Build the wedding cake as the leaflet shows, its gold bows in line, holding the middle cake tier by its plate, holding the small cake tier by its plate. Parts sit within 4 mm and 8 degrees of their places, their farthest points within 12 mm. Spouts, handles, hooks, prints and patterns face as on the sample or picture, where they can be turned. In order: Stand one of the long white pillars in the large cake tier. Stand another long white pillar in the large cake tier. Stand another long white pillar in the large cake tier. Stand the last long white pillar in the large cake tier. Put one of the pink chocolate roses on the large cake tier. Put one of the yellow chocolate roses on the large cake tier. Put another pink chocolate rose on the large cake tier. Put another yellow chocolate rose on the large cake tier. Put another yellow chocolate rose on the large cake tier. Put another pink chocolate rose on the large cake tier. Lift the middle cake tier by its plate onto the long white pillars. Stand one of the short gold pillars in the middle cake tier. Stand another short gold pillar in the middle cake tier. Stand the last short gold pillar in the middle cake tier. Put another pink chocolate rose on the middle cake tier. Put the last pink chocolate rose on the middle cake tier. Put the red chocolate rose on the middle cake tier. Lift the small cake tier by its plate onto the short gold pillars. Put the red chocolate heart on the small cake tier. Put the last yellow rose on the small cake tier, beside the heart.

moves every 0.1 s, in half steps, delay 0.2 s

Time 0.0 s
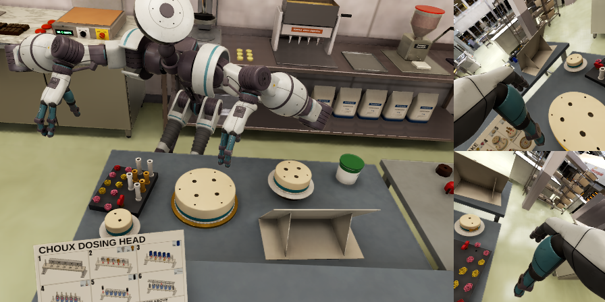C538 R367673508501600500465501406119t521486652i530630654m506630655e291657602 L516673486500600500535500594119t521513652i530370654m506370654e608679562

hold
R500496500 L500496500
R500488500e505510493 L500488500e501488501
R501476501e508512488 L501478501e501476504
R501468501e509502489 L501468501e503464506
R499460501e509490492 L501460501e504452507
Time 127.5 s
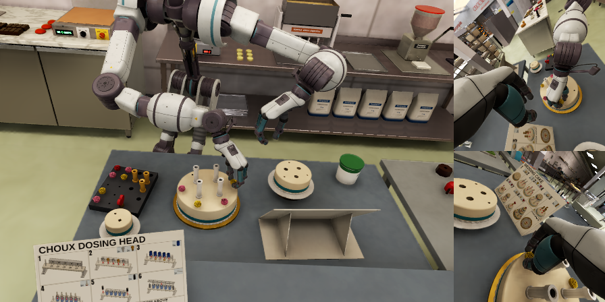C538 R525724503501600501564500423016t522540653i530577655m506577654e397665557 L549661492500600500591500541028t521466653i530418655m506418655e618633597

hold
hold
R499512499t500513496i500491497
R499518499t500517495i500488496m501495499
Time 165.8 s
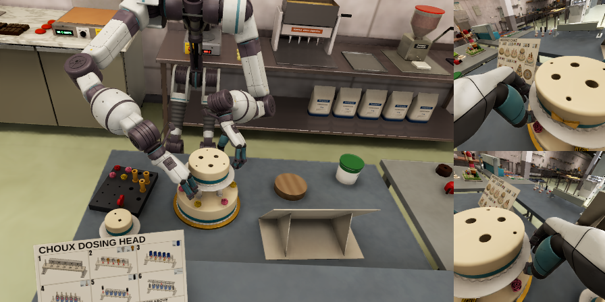C538 R480716479529593521561499421034t520531653i529585654m506586654e369651568 L516714517480594471418501557032t521468653i530415655m506415654e562715635

R476474473i500501500 L526474525
R485480484 L515482516
R493494495
L500500500
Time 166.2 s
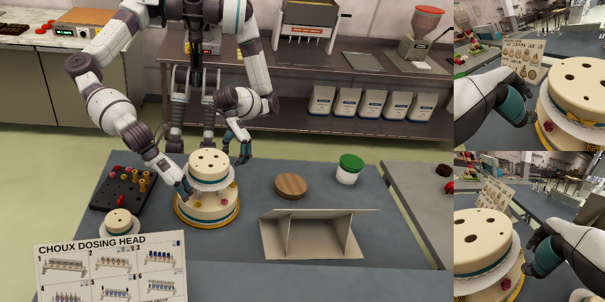C538 R475713473529593521561499421038t521529654i530587654m506587654e369650567 L521711523480593470418501558037t522471654i530413655m506413654e568714640

hold
hold
hold
R497478503499502501500t500505499i500497500m500497500 L500480500
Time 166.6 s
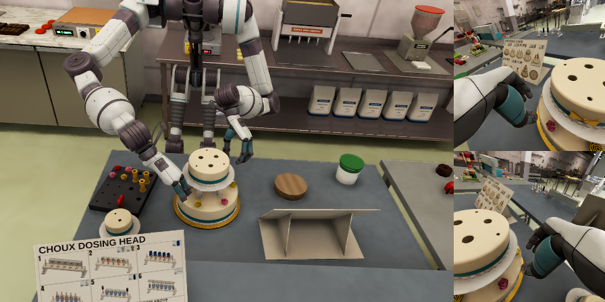C538 R474712472528594521561499421038t521529654i530587654m506587654e369649567 L522711523480594471418501558037t522471654i530413655m506413654e569713640

R488460511497502503500i500496500m500495500e472472501 L506462500500502500500
R459474532494502508500t500504500i500496500e442470517 L532460503500514500500
R431508555491502514500t500503500i500499500m500501500e420482537 L565478509500526500500
R419528565489502515500t500499500m500499500e414492551 L584494513500532500500
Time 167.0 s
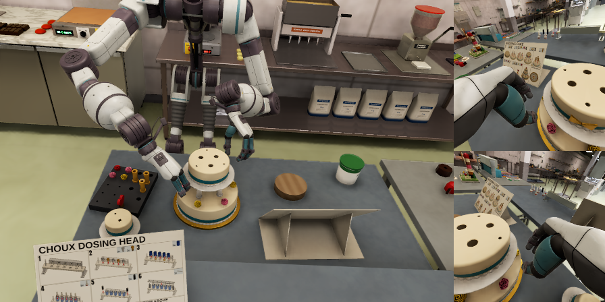C538 R473707474527594519561499420031t522533653i530584654m506584654e367647567 L523706523480594471419501559037t522471654i530413655m506413654e569713638

R422530565489502515500t500501500i500499500m500499500e421494553 L584502513500532500500
R422538563491504517500t500505499i500496499m500497499e427496553 L570506509500526500500
R422542563492504518500t499500500i500500501m501500500 L551508505499520501500
R420540561491502517500t500499500i500500501m500500501 L527504503
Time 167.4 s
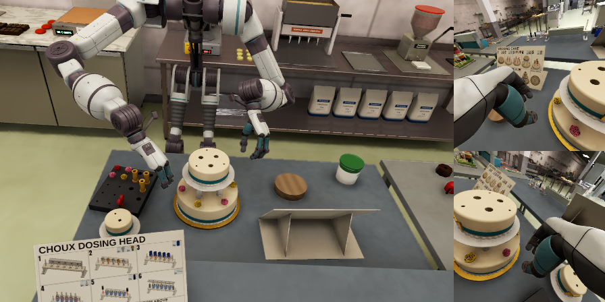C538 R455713487516598510559499419028t522534653i530583654m506582654e349644577 L539705526474594477435501576037t522471654i530413655m506413654e587705648

R422538560491502517500m500501501
R435534551492502515500
R453524537494502511500
R476514521
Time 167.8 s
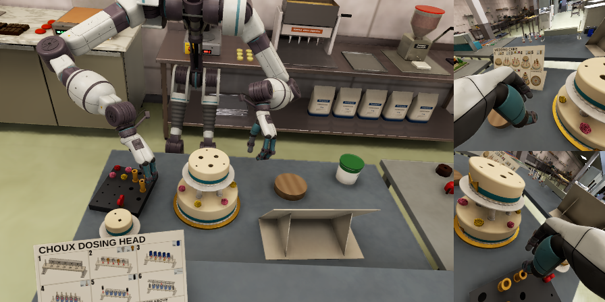C538 R438721500504600503557500418028t521534653i530582655m506582655e335644589 L544706527472593478440501580037t522471654i530413655m506413654e595701654

R493504507
hold
hold
R500524500e506506497
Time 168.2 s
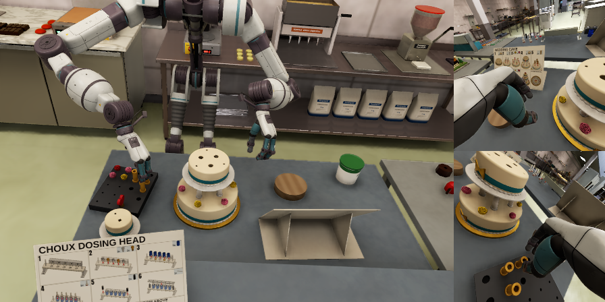C538 R433724504501600500557500418028t522534653i530582655m506583655e330645595 L544706527472593478439501580037t522471654i530413655m506413654e595701654

R500544500e509512498
R500550500
R500540500
R500522500
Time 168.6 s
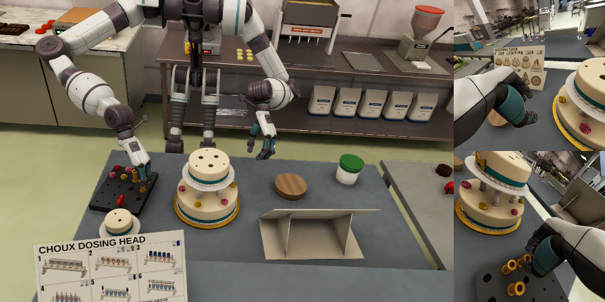C538 R433730504501600501557501418028t522534653i530582655m506583655e331646594 L544706527472593478439501580037t522471654i530413655m506413654e595701654

hold
hold
hold
R500502500t500501500i500496499m500498499
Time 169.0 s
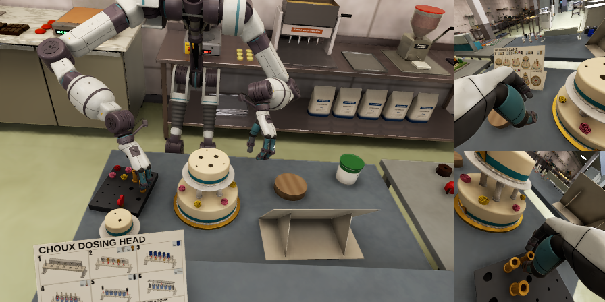C538 R433734504501600501557500418028t522534653i530582655m506583655e332649595 L544706527472593478439501580037t522471654i530413655m506413654e595701654

Rt500504501i500493500m500494500
Ri500494500m500495500
Rt500504500i500494500m500495500
Rt500506500i500493500m500495500
Rt500501500i500498500m500495500
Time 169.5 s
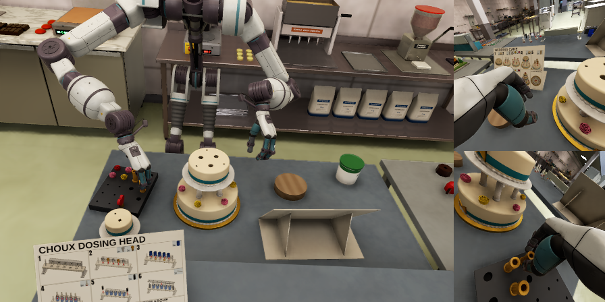C538 R433734504501600501557500418020t522537654i530576655m506578655e332649595 L544706527472593478439501580037t522471654i530413655m506413654e595701654

Rm500498500
R500500500t500507498i500494498m500499499
Rt501513496i500491497m500498498
hold
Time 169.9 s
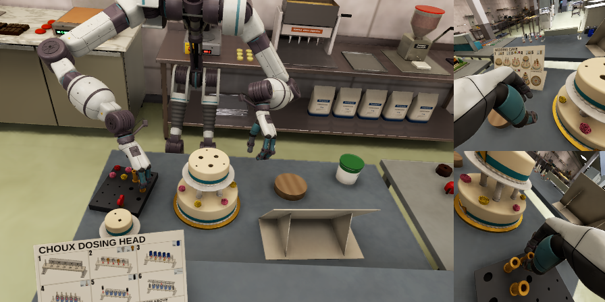C538 R433734504501600501557500418016t521537654i530574655m506574655e332649595 L544706527472593478439501580037t522471654i530413655m506413654e595701654

R500496500t501512497m500497499
R500478500i499492497m500496499
R500454500
R504426499500504500500
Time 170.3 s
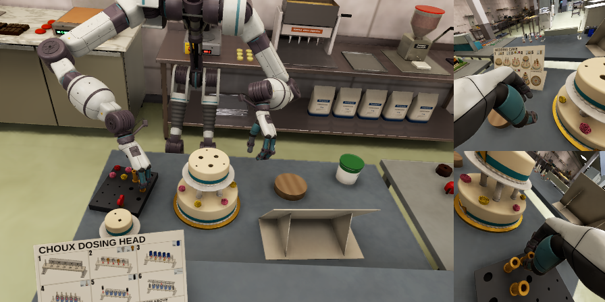C538 R433734504501600501557500418014t521539653i530572655m506575654e332649595 L544706527472593478439501580037t522471654i530413655m506413654e595701654

R509408498500510500500t502512497i500491498e490464492
R518402500501514501500t502513497e497464484
R528404499501514501500i499491497e507470478
R541410498501514501500t502515496i499490496m501496498e516476470
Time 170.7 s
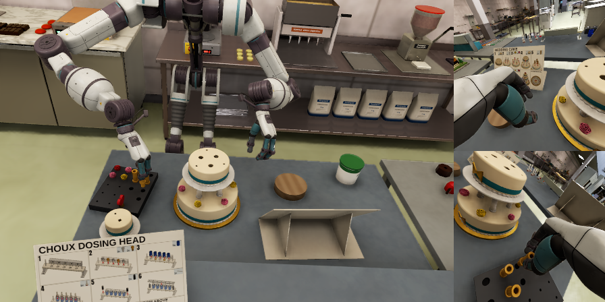C538 R434720503501600500554500416013t521539653i530572655m505574654e330643594 L544706527472593478439501580037t522471654i530413655m506413654e595701654

R550412495500514500500i499489496m501495498e526476463
R560422497500514500500e535480455
R567424496500512500500
R574432495501512501500
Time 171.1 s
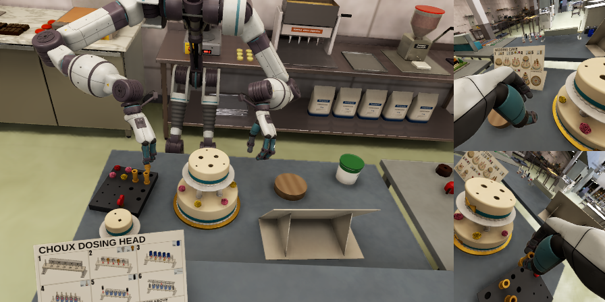C538 R442700503501600501544500410013t521540654i530572655m506574654e333638588 L544706527473594478439501580037t522471654i530413655m506413654e595701654

R577434493500514500500
R581440494499514501500
R582444496499514501500e571480441
R587446494500514500500e577476442
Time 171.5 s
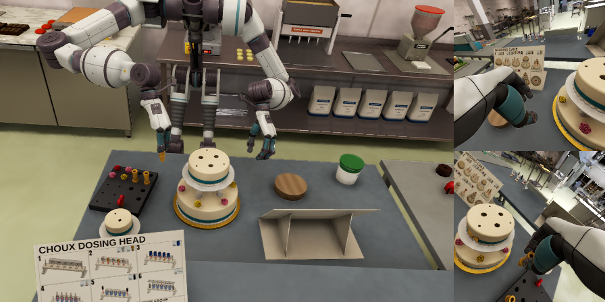C538 R458684502501600501535501406013t521540654i530572655m506574654e344635577 L544706527473594478439501579037t522471654i530413655m506413654e595701654

R589452495500514500500e582480445
R592460495500512500500e588484448
R589470495500512500500e590486454
R570494496499512501500
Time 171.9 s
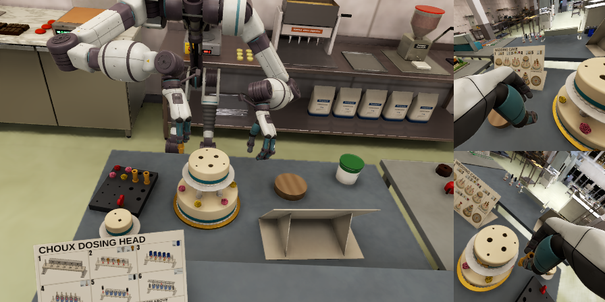C538 R476673501501600501525501403013t521540654i530572655m506574654e360631565 L544706527473594478439501579037t522471654i530413655m506413654e595701654

R544516498499508501500
R518520500500504500500
hold
hold
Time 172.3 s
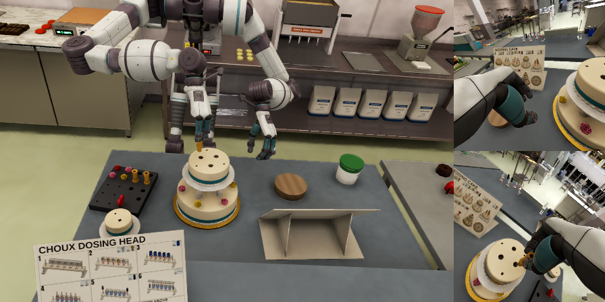C538 R491671500500600501517501402013t521540654i530572655m506574654e375630558 L544706527472594478439501579037t522471654i530413655m506413654e595701654

hold
R503518500
R503534497
R502536496
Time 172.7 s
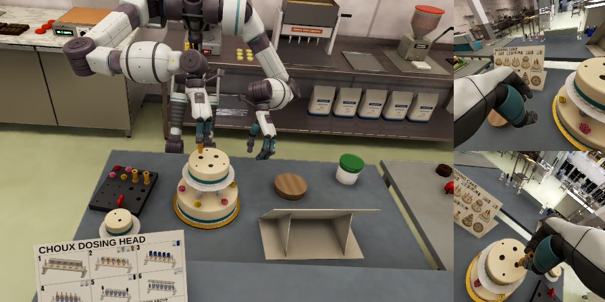C538 R491672500500600501517501401013t521540654i530572655m506574654e376631558 L544706527473593478439501580037t522471654i530413655m506413654e595701654

R500524497
R499520501
R499518501
hold
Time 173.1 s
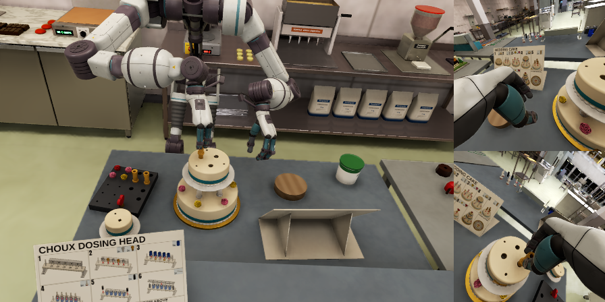C538 R492678499500600501517501401013t521540653i530572655m506574654e376634559 L544706527472593478439501580037t522471654i530413655m506413654e595701654

hold
hold
R497514500t503519494i499487496m500494498
R497520500t504531489i499480492m500490496e497502500
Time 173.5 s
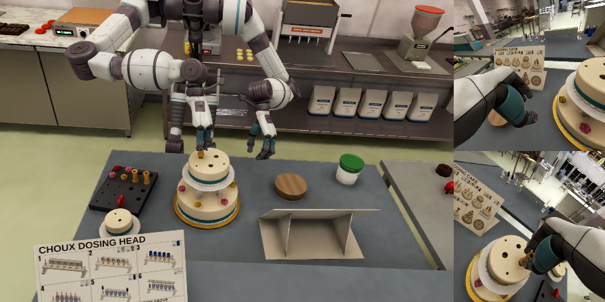C538 R492680500501600501517500401013t521540653i530572655m506574654e376635559 L544706527472593478439501580037t522471654i530413655m506413654e595701654

R497522500t505538484i499475489m501488494
R499522499m501488494
R499522499m501486493
R499524499t504532486i496484492m501481492
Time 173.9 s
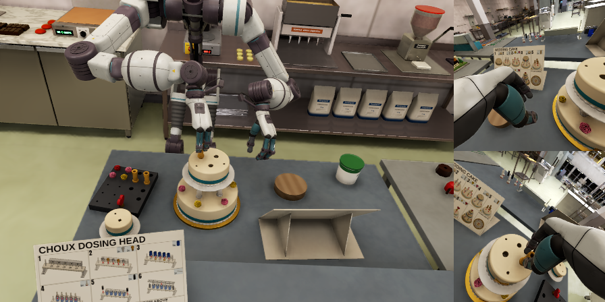C538 R492682500501600501517500401009t522542653i532570655m505574654e376636559 L544706527472593478439501580037t522471654i530413655m506413654e595701654

R497524500t501528487i497487493
R499516499t501527488i497487494m502487495
R497514500t501528487i496486493m502487495 L500500500
Rt501529486
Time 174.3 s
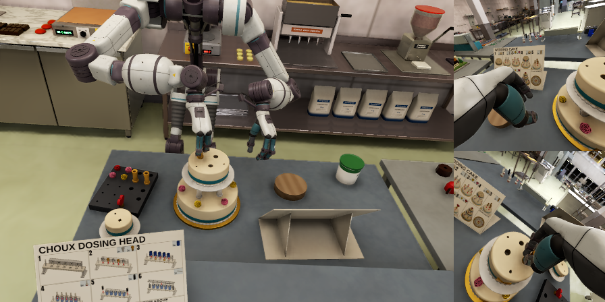C538 R492686500500600500517500401000t525549651i533561651m504574654e376638559 L544706527472593478439501580037t522471654i530413655m506413654e595701654

Rt501530486i497483492m501485494
Ri497483492
R500500497500500500500
R499500499i501484492
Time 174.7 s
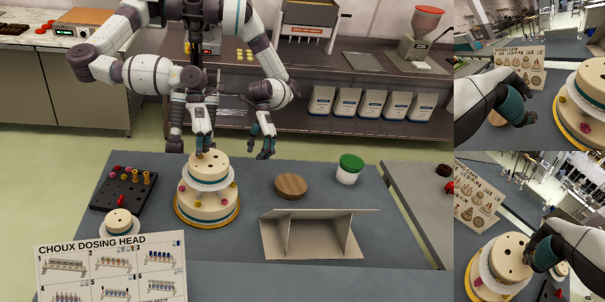C538 R492686500500600500517500401000t525550651i530561651m505574654e376638560 L544706527472593477439501580037t522471654i530413655m506413654e595701654

Rt502530486i501483491
Rm502484493
R500500500
hold
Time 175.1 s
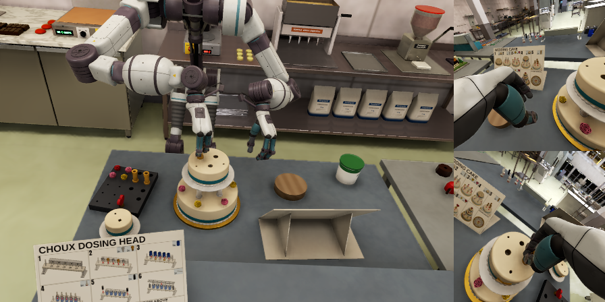C538 R492686499500600500517500401000t525550651i531561652m504574654e376638559 L544706527472593478439501580037t522471654i530413655m506413654e595701654

Rt501529486i501483492
Rt501528486i501484492
Rt501526487i501485492m502485494
Rt499511494i499494497m501493497
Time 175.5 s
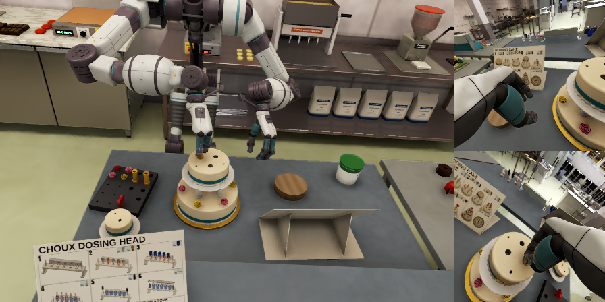C538 R492686499500600500517500401000t525550651i528561652m504574654e376638559 L544706527472593478439501580037t522471654i530413655m506413654e595701654

Rt499497499i498503500m500501500
Rt498496499i498504501
Rt499497499i500504500
Rt499498500m500501500
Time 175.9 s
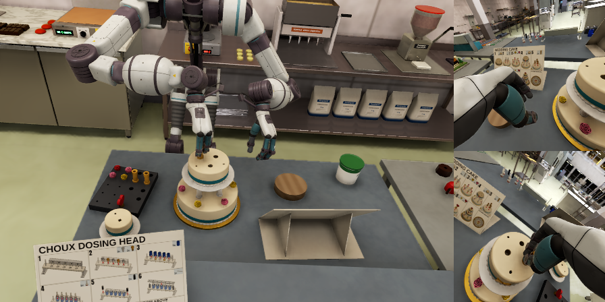C538 R492686499500600500517500401000t526549651i531562652m504573654e376638559 L544706527472593478439501580037t522471654i530413655m506413654e595701654

Ri499502500m500502500
Rt499496501i498506501m500506500
Rt498491502i499513502m501508500
Rt498487502i500516502m501509500
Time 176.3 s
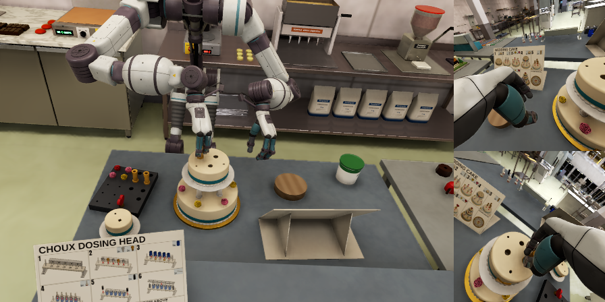C538 R492686499500600500517500401007t525544650i530567652m504576655e376638560 L544706527472593478439501580037t522471654i530413655m506413654e595701654

Rt498489502i501513501m501506500
Rt498494501m501502500
hold
hold
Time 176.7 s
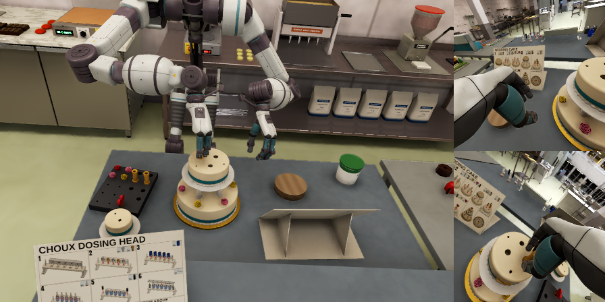C538 R492686500500600500517500401032t522532652i529583655m505586655e376638559 L544706527472593478439501580037t522471654i530413655m506413654e595701654

hold
R499502501i500499500
R496506501
hold
hold
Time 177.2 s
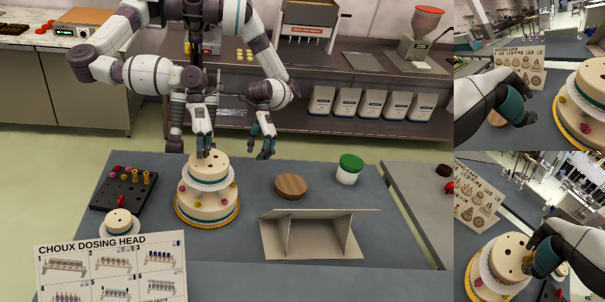C538 R492686500500600500517500401035t521530653i530585655m506586655e376638560 L544706527472593478439501580037t522471654i530413655m506413654e595701654

hold
R500498500
R500488500
R500474500
R500456500
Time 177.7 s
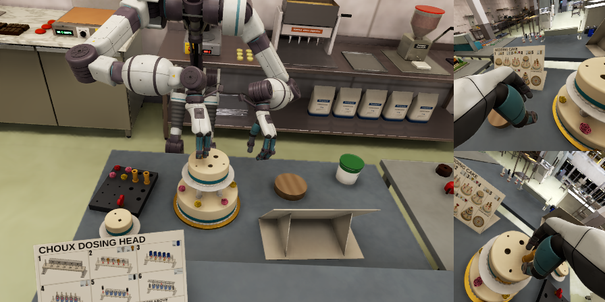C538 R491687500500600500517500401035t521530653i530585655m506586655e376638560 L544706527472593478439501580037t522471654i530413655m506413654e595701654

R500440500
R503440503e502466490
R505456506e503470492
R504478507
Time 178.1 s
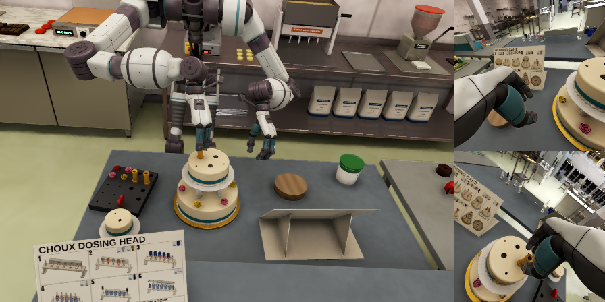C538 R491676499501600500517500401035t521530653i530585655m506586655e376635559 L544706527472593478439501580037t522471654i530413655m506413654e595701654

hold
hold
hold
Rm500499500
Rt500503500i500496500m500496500
